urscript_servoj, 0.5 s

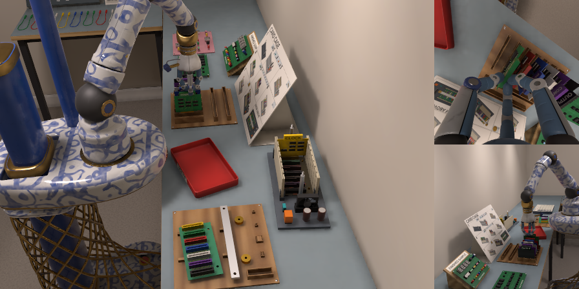R joints -45 36 13 103 -13 48 -25, 319 365 118, -2 -8 -100, -1 100 -8, 5, tips 0 -13 146, 7 6 144, -7 6 144. Torso joints 576. Base. Camera 320 -1063 1003, 5 78 -63, 100 -9 -3
servoj([-0.7887, 0.6271, 0.2353, 1.7922, -0.2231, 0.8319, -0.4398])
rq_move(246)
set_thumb([0.000, -0.013, 0.146])
set_index([0.007, 0.006, 0.144])
set_middle([-0.007, 0.006, 0.144])
set_torso([0.576])
set_base([0.000, 0.000, 0.0000])

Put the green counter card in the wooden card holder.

servoj([-0.7851, 0.6473, 0.2328, 1.8089, -0.2277, 0.7863, -0.4389])
rq_move(255)
set_thumb([0.000, -0.003, 0.141])
set_index([0.000, 0.000, 0.139])
set_middle([0.000, 0.000, 0.139])
